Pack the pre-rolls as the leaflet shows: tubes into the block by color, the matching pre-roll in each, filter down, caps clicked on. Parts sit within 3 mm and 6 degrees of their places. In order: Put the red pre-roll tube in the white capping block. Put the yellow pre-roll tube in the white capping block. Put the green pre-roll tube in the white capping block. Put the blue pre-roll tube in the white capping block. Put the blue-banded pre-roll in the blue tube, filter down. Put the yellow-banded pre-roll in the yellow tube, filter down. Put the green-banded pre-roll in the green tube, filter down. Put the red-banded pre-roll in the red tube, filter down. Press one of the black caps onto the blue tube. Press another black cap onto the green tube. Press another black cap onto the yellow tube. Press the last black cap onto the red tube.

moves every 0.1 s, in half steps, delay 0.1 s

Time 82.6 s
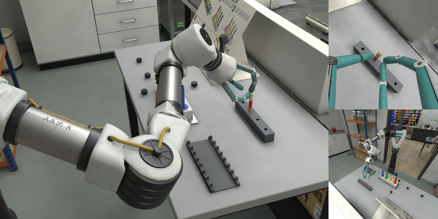C533 R555638479556572541559500419016t500471700i506503699m494503700e488601363

hold
hold
R505512508500502500500
R511526514
R517534520
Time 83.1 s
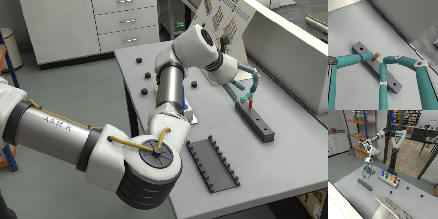C533 R556638479556572541559500419016t500471700i506503699m494503700e488602364

R517532523
R511524521
R505516518
hold
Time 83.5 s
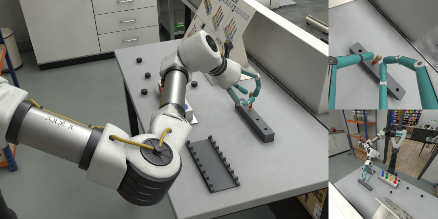C533 R559644482556572540558500419016t500471700i506503699m494503700e487604368

hold
R497498502
hold
hold
Rt500503501
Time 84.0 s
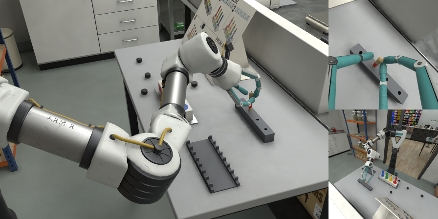C533 R559645483556572540558500419016t500471700i506503699m494503700e487605369

Rt500504501
Rt500505500
Rt500506499
Rt500506499
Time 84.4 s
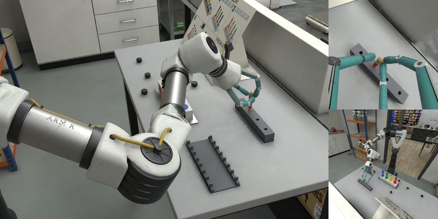C533 R559645483556572540558500419013t500476700i506503699m494503700e487605369

Rt500506500
Rt500505500
Rt500505500i499500500
Rt500506499m501499500
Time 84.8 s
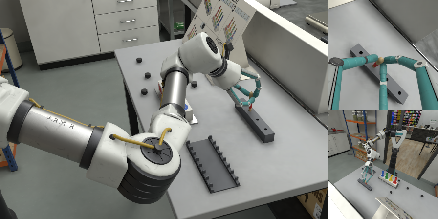C533 R559645483556572540558500419009t500482700i506503699m494504700e487605369

Rt500506499i498499500m502499499
Rm502497499
Ri497496500m503496499
Ri497495499m503494498
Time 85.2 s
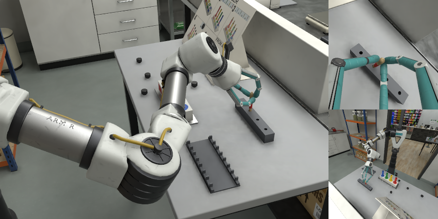C533 R559645483556572540558500419008t500485700i506505700m494505700e487605369

Ri497494498m503493498
R498494501
R498474501e508484497
R497446502
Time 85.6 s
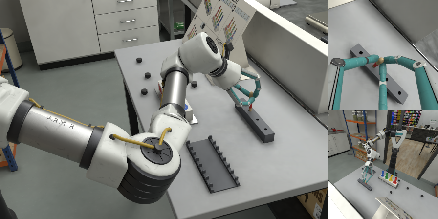C533 R559645483556572540558500419007t500483700i505502700m494503700e487605369

R489412505
R477392512500498500500
R451392531500496500500e517464523
R422408552500494500500e513474536
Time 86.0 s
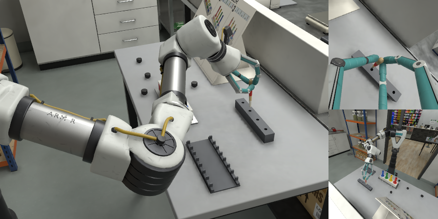C533 R557632485556572541559500419007t500483700i505502700m494502700e489600370

R396426568500492500500e509484549
R383440576500492500500e507492560
R379450578498492501500e503496569
R378456579498492501500e499498574
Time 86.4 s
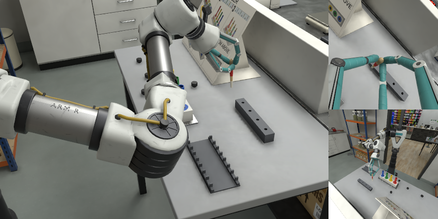C533 R542620495555572543562500421007t500483700i505502700m494502700e491597377

R376460581498490501500e496498580
R374462582500492500500e494498584
R372466583500492500500e491498586
R375470583500492500500e485498592
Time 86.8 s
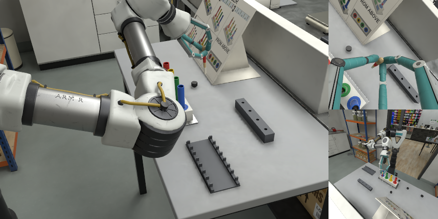C533 R523615508552572545565500424007t500483700i505502700m494502700e491597390

R375474583500492500500e480498593
R378482579500492500500e476498593
R390490569500492500500e476500581
R409498558e477502564
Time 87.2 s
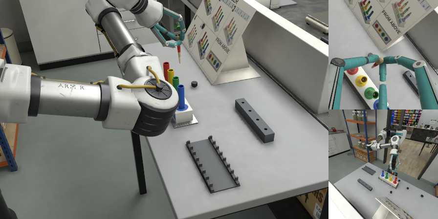C533 R504611521550572547569500427007t500483700i505502700m494502700e488596405

R439502538
hold
R485500507500498500500
hold
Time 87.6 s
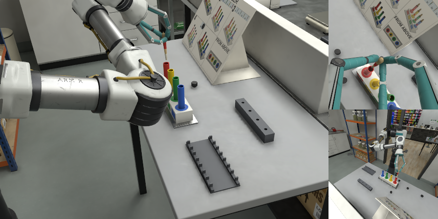C533 R494611527549572548570500428007t500483700i505502700m494502700e485597414

hold
hold
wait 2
R500504500498500504500
R503514501495500508500
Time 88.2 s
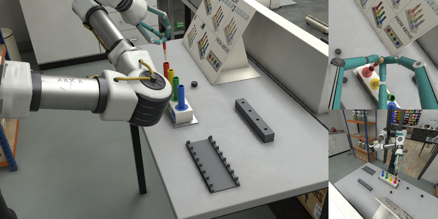C533 R494612527549572549570500429007t500483700i505502700m494502700e485597414

R501528502
R501542502
R498560501
R498574501e493534481
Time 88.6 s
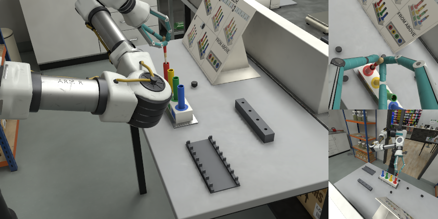C533 R495616527547575547570501429007t500483700i505502700m494502700e484598413

R496576500
R496568500
R496552500
R497538499e487530491
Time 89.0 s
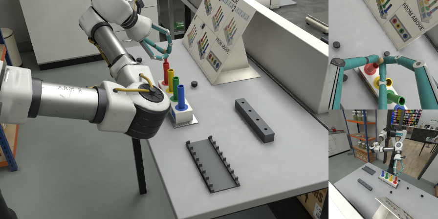C533 R495627527547575547570501429007t500483700i505502700m494502700e483604411

R497522499e490522495
Re492516498
hold
hold
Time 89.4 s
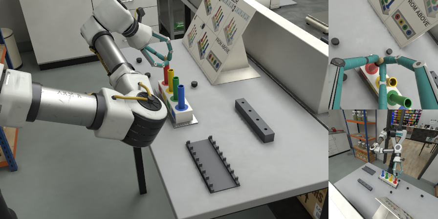C533 R495632527547575547570501429007t500483700i505502700m494502700e481608410

hold
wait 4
Rt500496499i501502499m501502499
Rt500497499i501503499m502502500
Rt500497499i501504499m502503500
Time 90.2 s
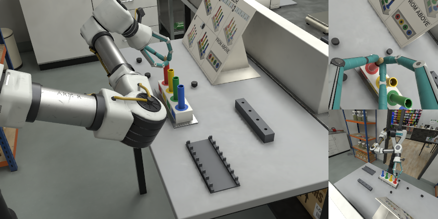C533 R495632527547575547570501429008t500482700i506502700m494503699e481608410

Rt500495500i500501500m501501500
Rt500494500i499499500m500499500
Rt500494501i499498501
Rt500494500
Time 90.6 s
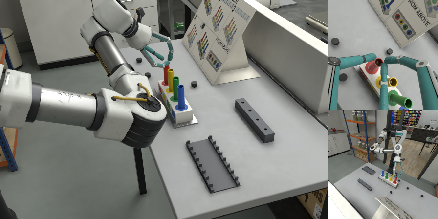C533 R495632527547575547570501429014t500476699i507505699m495505700e481608410

Rt500494500i499499500m500499500
Rt500495500
Rt500494500
Rt500494500
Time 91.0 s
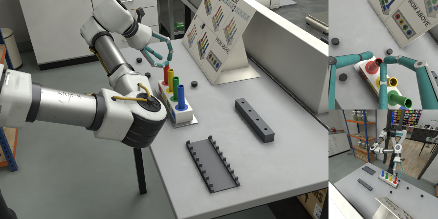C533 R495632527547575547570501429018t500469700i506504700m494503700e481608410

Rt500495500
hold
hold
R496480500500498500500
R490466499500492500500
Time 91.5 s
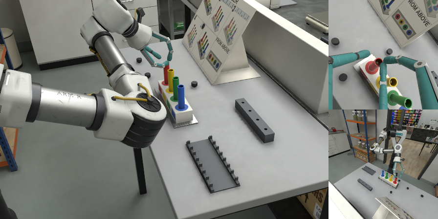C533 R495632527547575547570501429022t500462700i506504700m494503700e481608410

R474474500500482500500
R457502499499472498500
R442542498499464498500e502520458
R436578500499460498500e497532450
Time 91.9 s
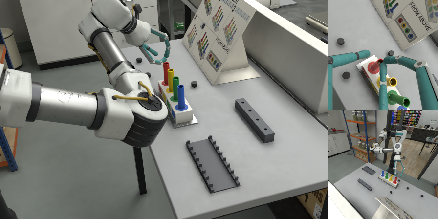C533 R492629527543575550576501435022t500462700i506504700m494503700e482607409

R436600500500462500500e492540446
R442608498500466500500e488544451
R452600499500472500500e486540459
R465584501500480500500e487532468
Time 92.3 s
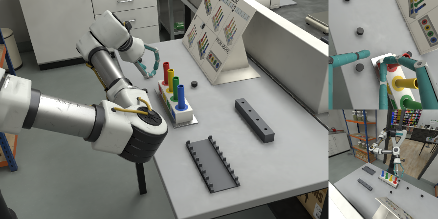C533 R482643528532575558587500451022t500462700i506504700m494503700e481613401

R478554499500488500500
R488528500
hold
R496502500
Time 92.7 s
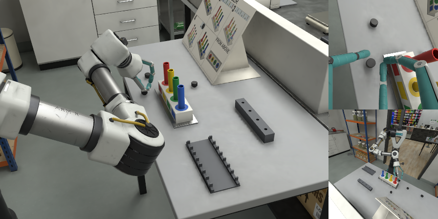C533 R477654528527575560591500459022t500462700i506504700m494503700e479617398

hold
hold
R493516497
R492532495
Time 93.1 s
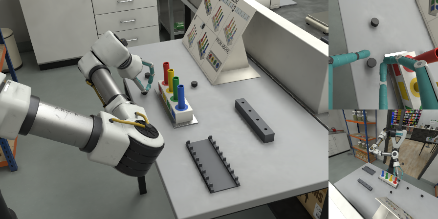C533 R477655528527575560591500459022t500462700i506504700m494503700e479617398

R492542495
R493540497
R493532500
R491522501
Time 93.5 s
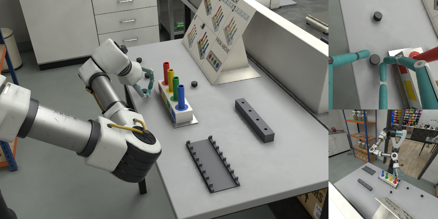C533 R476661527527575560591500459022t500462700i506504700m494503700e477620396

R492510503502498499500
hold
hold
hold
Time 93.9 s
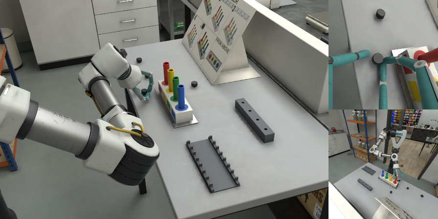C533 R476663527527575561592500460022t500462700i506504700m494503700e476621396

hold
Rt500505500i496498500m504498500
hold
Rt500506500
Rt500506500
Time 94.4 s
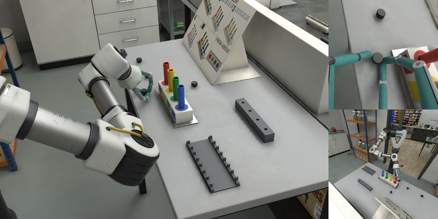C533 R476663527527575561592500460017t500467700i505502700m495502700e476621396

Rt500506500i497499499
Rt500503499i494497497m507497497
Rt500511497i484491493m516491493
Rt500518494i475486487m525486487
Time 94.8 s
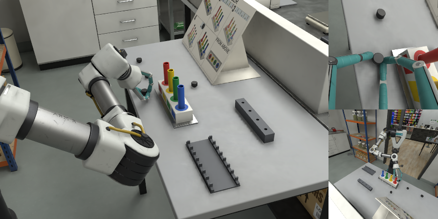C533 R476663527527575561592500460014t500470700i505502700m495502700e476621396

Rt500521494i472485485m528484485
Ri472485485
R497488499
R497468499500502500500e512484504
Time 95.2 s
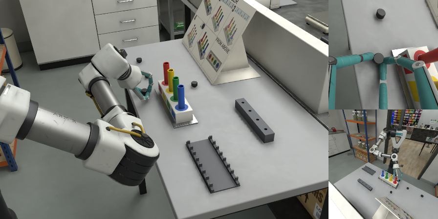C533 R476663527527575561592500460011t500472699i504502700m497502700e476621396

R507440489500506500500e520474502
R520418471500512500500e525466491
R536404449498518501500e530462476
R549400431498522501500e531460464
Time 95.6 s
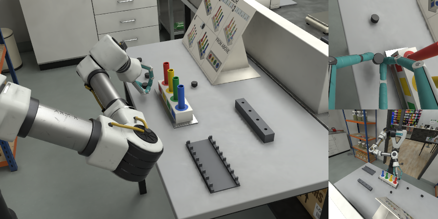C533 R478654525529575560590500456011t500472699i504502700m497502700e478619396

R556402420497524499500e533458455
R562408414497524499500e532458446
R564412410497524499500e530458443
R566416406498524501500e527458438
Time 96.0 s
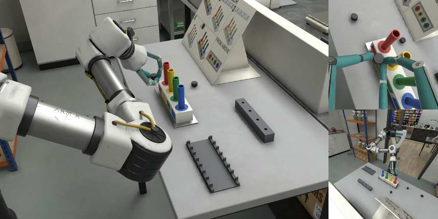C533 R487639512536575555584500446011t500472699i504502700m497502700e483612389

R570426404498526501500e524460433
R572434400498526501500e520462426
R567456408497526499500e513472430
R557482422499522498500e505482433
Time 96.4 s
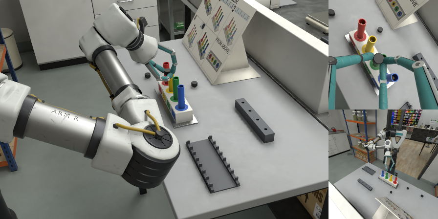C533 R499628496542576550576500435011t500472699i504502700m497502700e487606379

R539502442499516498500
hold
R508502486
hold
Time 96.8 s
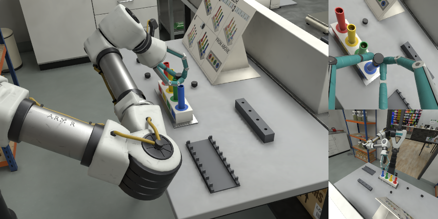C533 R506628487547576546570500429011t500472699i504502700m497502700e488604371

hold
hold
R499508498494500502500
R501518497490500504500
R501522497
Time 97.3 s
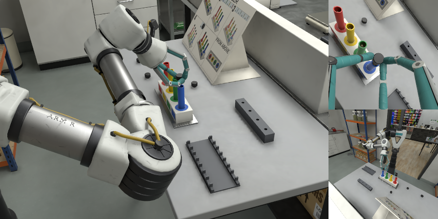C533 R507628487547576545570499428011t500472699i504502700m497502700e488604370

R500522500
R497518499
R497518499
R497520499
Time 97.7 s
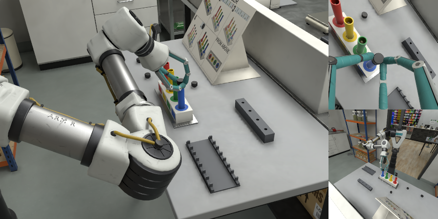C533 R507632486546578542570498428011t500472699i504502700m497502700e487605371

R497522499
hold
hold
R498504501
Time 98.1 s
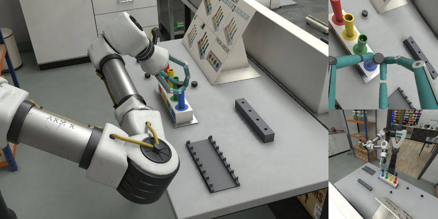C533 R507634486546578543570498428011t500472699i505502700m497502700e487606370

R498498501
hold
R498498501497500499500
hold
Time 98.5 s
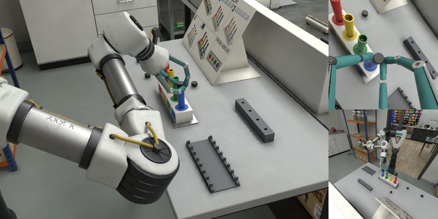C533 R507634486546578542570498428011t500472699i504502700m497502700e487606370

hold
hold
Rt500491500i501501500m497502500
hold
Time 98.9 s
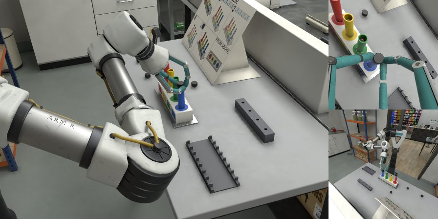C533 R507634486546578542570498428011t500472699i504502700m497502700e487606371

Rt500490500
Rt500492500
Rt500498501
R496496500t500501501
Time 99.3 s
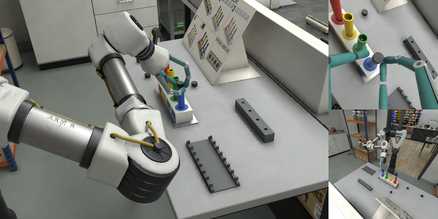C533 R507635486546578542570497428023t500460698i506503700m494503700e487606371

hold
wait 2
R499478498
R500458500e512476500
R494434520502494499500
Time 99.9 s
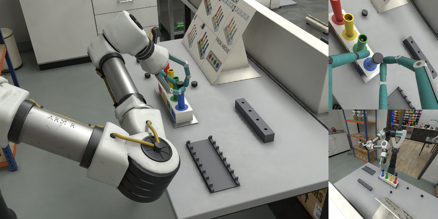C533 R507633486546578542570497428022t500462699i506503700m494503700e487606371

R481424545502488499500
R467434580503482501500
R458456602503478501500e507486583
R451480618503478501500e499494593
